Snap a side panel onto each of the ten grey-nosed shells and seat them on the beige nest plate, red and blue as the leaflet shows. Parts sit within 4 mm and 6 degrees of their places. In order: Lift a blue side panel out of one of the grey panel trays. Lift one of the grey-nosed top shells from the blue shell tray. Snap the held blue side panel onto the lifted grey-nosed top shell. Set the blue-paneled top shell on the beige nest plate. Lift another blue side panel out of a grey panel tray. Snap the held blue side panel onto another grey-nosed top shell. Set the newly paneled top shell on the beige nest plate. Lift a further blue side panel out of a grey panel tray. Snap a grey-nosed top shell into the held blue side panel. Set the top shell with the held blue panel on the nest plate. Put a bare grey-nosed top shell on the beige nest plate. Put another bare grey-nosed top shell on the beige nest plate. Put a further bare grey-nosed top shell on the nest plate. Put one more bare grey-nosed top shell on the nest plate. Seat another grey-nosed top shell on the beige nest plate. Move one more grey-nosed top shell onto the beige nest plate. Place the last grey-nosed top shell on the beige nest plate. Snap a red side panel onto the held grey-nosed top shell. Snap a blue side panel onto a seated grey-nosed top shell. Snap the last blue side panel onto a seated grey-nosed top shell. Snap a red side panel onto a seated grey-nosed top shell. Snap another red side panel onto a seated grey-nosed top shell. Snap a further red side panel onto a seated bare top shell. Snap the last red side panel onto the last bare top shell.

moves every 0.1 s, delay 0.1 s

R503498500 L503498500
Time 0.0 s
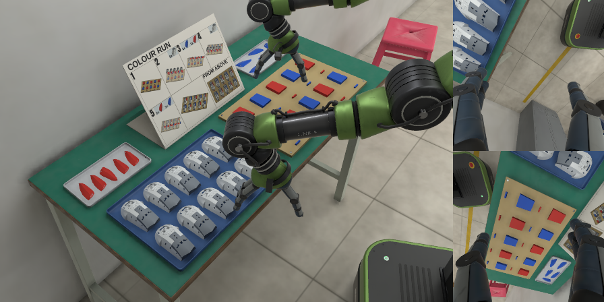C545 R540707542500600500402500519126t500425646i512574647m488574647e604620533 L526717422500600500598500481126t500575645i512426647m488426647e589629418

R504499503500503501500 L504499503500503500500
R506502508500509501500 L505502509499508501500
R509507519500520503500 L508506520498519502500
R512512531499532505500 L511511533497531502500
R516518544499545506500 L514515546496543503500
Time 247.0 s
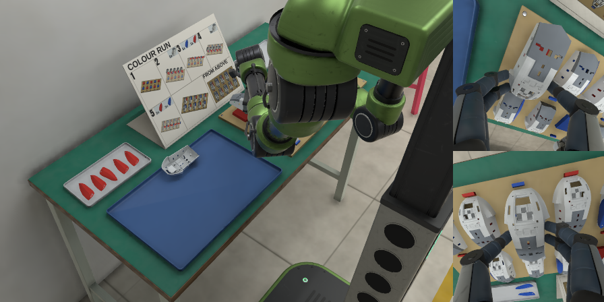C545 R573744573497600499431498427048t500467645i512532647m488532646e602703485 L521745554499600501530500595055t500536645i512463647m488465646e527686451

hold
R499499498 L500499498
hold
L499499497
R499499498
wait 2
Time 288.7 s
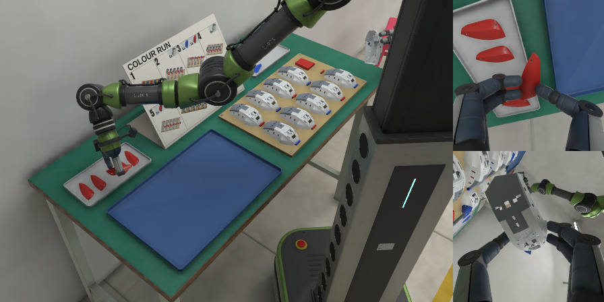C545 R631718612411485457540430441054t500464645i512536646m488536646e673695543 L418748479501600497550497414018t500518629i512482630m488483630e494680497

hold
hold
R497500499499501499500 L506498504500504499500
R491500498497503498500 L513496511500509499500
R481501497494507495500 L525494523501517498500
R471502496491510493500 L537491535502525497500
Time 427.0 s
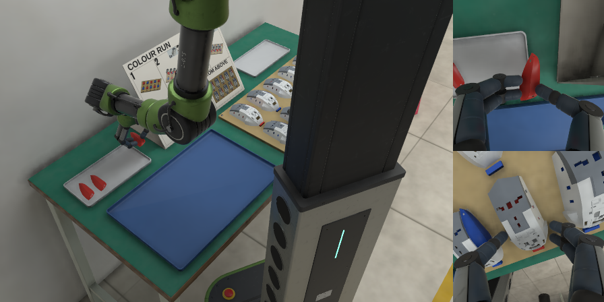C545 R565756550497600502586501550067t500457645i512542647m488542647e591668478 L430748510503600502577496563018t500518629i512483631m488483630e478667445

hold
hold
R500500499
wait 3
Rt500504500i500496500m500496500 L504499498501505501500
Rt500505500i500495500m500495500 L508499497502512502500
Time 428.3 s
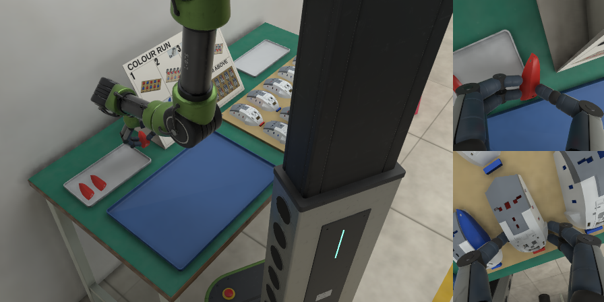C545 R565757550497600502586501550058t500462645i512538647m488538647e591668478 L437747508497599511596500529018t500518629i512483631m488483630e484667441

R501497499t500531490i500475494m500476494 L537494488513560511500
R501494500t500529491m500476495 L537494488513561511500
R500489500t500525494i500477495m500478496 L537494488513561511500
R500481500t500522494i500478495m500480496 L537494487513561511500
R500473498501500500500t500521495i500480496m500481497 L537494487514561511500
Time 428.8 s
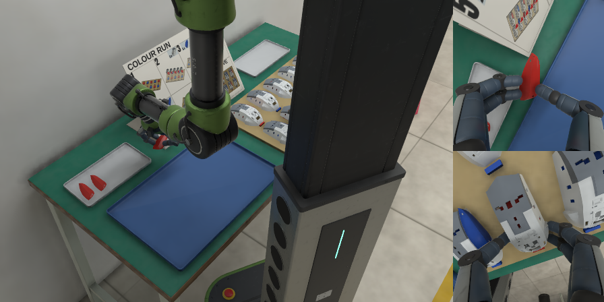C545 R565755550497600502586501551055t500465645i512537647m488537646e591668477 L451745505498595531586517452018t500518629i512483631m488483630e493667432

R498467495502498500500t500520496i500481496m500482497 L537494487514562511500
R494465491503495501500t500519496 L536494488513562510500
R488469484505490502500m500483497 L536492491512561509500
R482476478508485503500i500482497 L535490495512560506500
R476483471511480504500t500519496 L534487499510559501500
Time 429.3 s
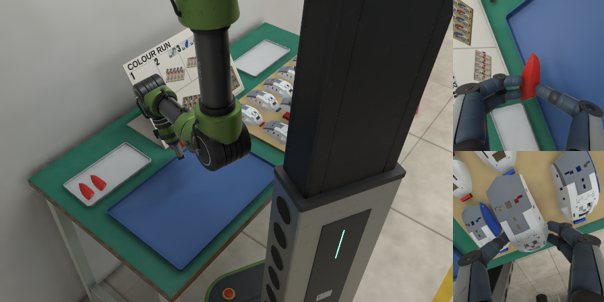C545 R563743547496600506583500556055t500464645i512537647m488537646e592667469 L465742501516589542522538410018t500518629i512483631m488483630e498666422

R473489466513477504500m500484497 L534484503508559497500
R471492463514475505500 L534481507506559495500
R470493462514474505500 L534479510505558493500
R470494463514473506500 L534478512504558492500
R470494462514473506500 L534478513503558492500
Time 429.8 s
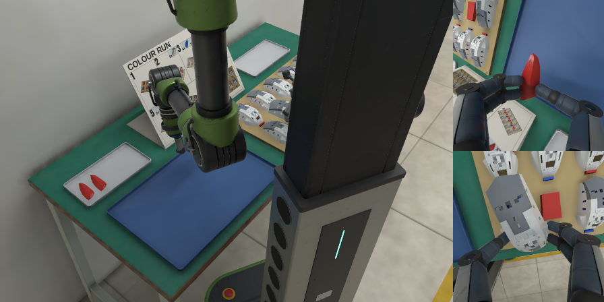C545 R552739534486597520562492578055t500464645i512537647m488537646e600664456 L479736503548584525455548425018t500518629i512483631m488483630e494667425

R470494463514473506500 L534478513503558492500
R470494462514474505500 L535478513503558492500t500499500i500502498m500502499
R470494463514474505500 L536479513503558492500
R471494462513474505500 L536478513503558492500
R470494462513473506500 L537478513503558492500
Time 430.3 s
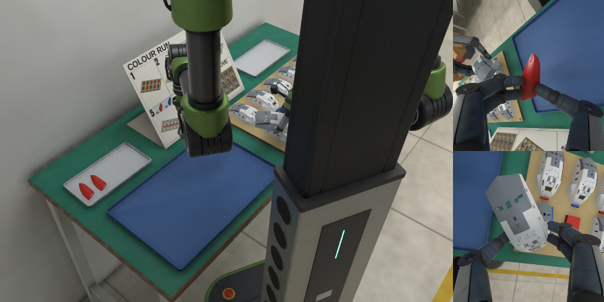C545 R540737520471591531532479592055t500464645i512537647m488537646e613661452 L493727508560578484421557479018t500519629i512484630m488484630e489668438

R471494463513473506500 L537478513503558492500
R472495465513475506500 L537479512503557492500
R475495469511478505500 L536481510503555492500
R481496475509483504500 L534487505503548493500
R486497482506487503500 L530495499503540494500
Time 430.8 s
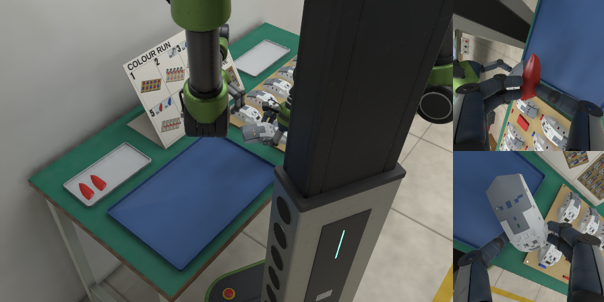C545 R529735507454583533502464593055t500464645i512537647m488537646e624659459 L506719512540574446435564540018t500519629i512484630m488484630e490667450

R492498488 L523505490502528495500
R496499493502496501500 L517513485501517497500
L511515484
R499500498 L507513486
L504509491500501499500
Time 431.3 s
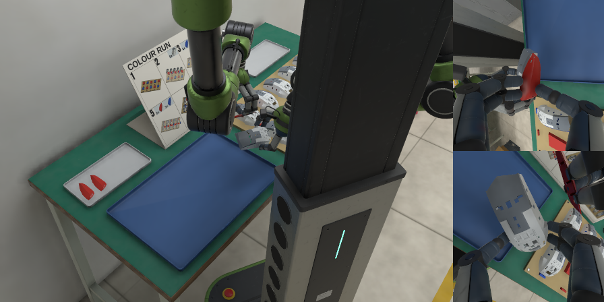C545 R526734503450580532495460592055t500464645i512537647m488537646e626659461 L514722509524574437454566559018t500519629i512484630m488484630e492667449

Lt500498499i500501500
Rt500518497i500483497
L500500499501500500500
hold
R500499499
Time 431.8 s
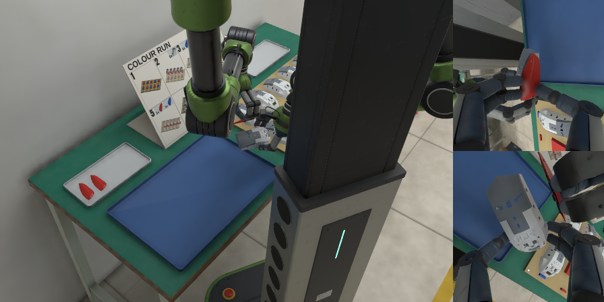C545 R526734503450580532495460592055t500464645i512537647m488536646e626659461 L515724507525573437455566560017t500519629i512484630m488484630e491667448

hold
hold
Rt500518496i500484497m500485498
L499500499
R499499499
Rt500517496
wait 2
Rt500521495i500481496m500483496 L501502497501500501500
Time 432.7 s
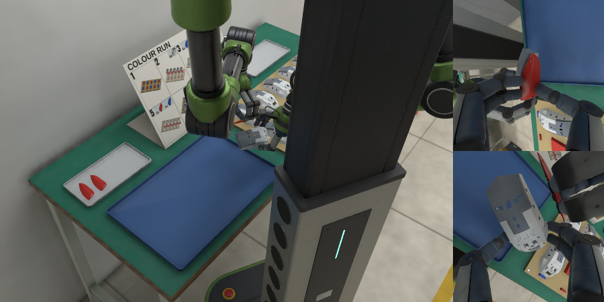C545 R526734503450580532495460592055t500464645i512537647m488536647e626659461 L515724507525574437455566560017t500519629i512484630m488484630e491667447

Rt500530491i500474494m500475494 L503505494502500501500
Rt500531490i500473493m500474494 L504509491503500502500
Rt500531490 L505512488504500502500
Rm500475494 L505512488
Rt500530491 L505510489503499500500
